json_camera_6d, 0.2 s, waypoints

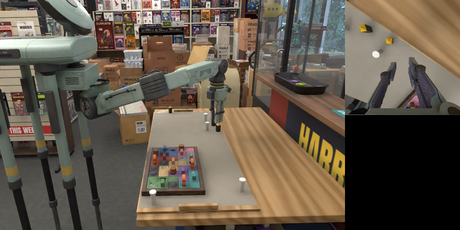R 206 12 1252, 2 94 33, 55 27 -79, 30. Base. Camera 550, -2 -94 -34
{"arm": {"position": [0.206, 0.012, 1.252], "rotation": [0.834, -0.196, 0.516, 0.551, 0.269, -0.789], "gripper": 0.030}, "base": [0.000, 0.000, 0.000]}

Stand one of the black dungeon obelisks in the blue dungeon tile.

{"arm": {"position": [0.227, 0.012, 1.306], "rotation": [0.892, -0.175, 0.416, 0.451, 0.294, -0.843], "gripper": 0.030}, "base": [0.000, 0.000, 0.000]}
